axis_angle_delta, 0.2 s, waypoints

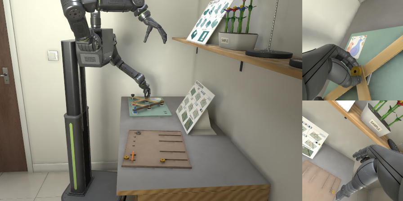R 453 -305 582, 0 0 -100, 100 0 0, 81, tips 13 -10 103, 18 89 104, 3 90 105, -11 90 102, -24 88 86. L 343 436 62, 1 0 -100, -44 -90 0, 20, tips 13 -20 105, 20 -52 106, 6 -53 106, -8 -34 55, -18 -33 50. Base. Camera 552 -1537 657, -8 95 -30, 99 10 3

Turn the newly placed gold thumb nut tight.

right position: 0.0 0.0 0.0
left position: 0.0 -0.1 -0.1; rotation: 0.00 0.01 -1.00 11.4; gripper: 0.2; thumb: 0.2 -1.7 -0.4; index: -0.1 0.7 -0.2; middle: -0.1 0.4 -0.3; ring: 0.0 0.0 -0.2; little: 0.0 0.0 -0.2
base: 0.0 0.0 0.0
